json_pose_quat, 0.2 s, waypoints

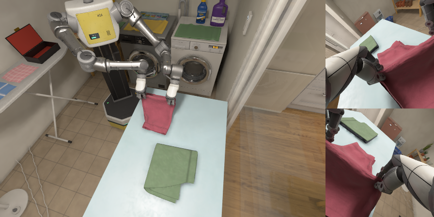R 606 136 120, 2 -1 -100, 81 -59 2, 3, tips 16 34 134, 25 52 135, 2 53 136, -11 51 132. L 735 285 120, 1 -1 -100, -75 67 -2, 3, tips 16 -33 135, 25 -51 135, 9 -53 136, -11 -53 132. Base. Camera 1377 -20 986, -57 22 -80, 41 91 -4
{"right": {"position": [0.606, 0.136, 0.120], "rotation": [0.008, 0.891, 0.454, 0.006], "gripper": 0.003, "thumb": [0.016, 0.034, 0.134], "index": [0.025, 0.052, 0.135], "middle": [0.002, 0.053, 0.136], "ring": [-0.011, 0.051, 0.132]}, "left": {"position": [0.735, 0.285, 0.120], "rotation": [0.004, -0.408, 0.913, -0.008], "gripper": 0.003, "thumb": [0.016, -0.033, 0.135], "index": [0.025, -0.051, 0.135], "middle": [0.009, -0.053, 0.136], "ring": [-0.011, -0.053, 0.132]}, "base": [0.000, 0.000, 0.000]}

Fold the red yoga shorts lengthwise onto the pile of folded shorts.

{"right": {"position": [0.606, 0.136, 0.123], "rotation": [0.008, 0.891, 0.453, 0.004], "gripper": 0.000, "thumb": [0.021, 0.071, 0.118], "index": [0.019, 0.032, 0.125], "middle": [0.006, 0.041, 0.129]}, "left": {"position": [0.735, 0.286, 0.123], "rotation": [0.003, -0.408, 0.913, -0.008], "gripper": 0.000, "thumb": [0.021, -0.075, 0.116], "index": [0.019, -0.031, 0.125], "middle": [0.005, -0.041, 0.129], "ring": [-0.011, -0.051, 0.132]}}
